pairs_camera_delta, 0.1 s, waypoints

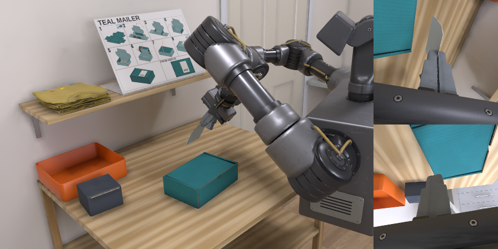R 86 6 1383, -37 93 -6, 73 25 -63, 0. L 60 -7 1272, -46 55 69, -59 -77 22, 0. Camera 714, -6 -93 -37

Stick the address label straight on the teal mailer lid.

R: position x=+2 y=+29 z=+11 rotation rx=+0.1 ry=-0.2 rz=+0.1 grip=+1 | L: position x=+2 y=+29 z=+11 rotation rx=+0.2 ry=+0.4 rz=+0.2 grip=-1
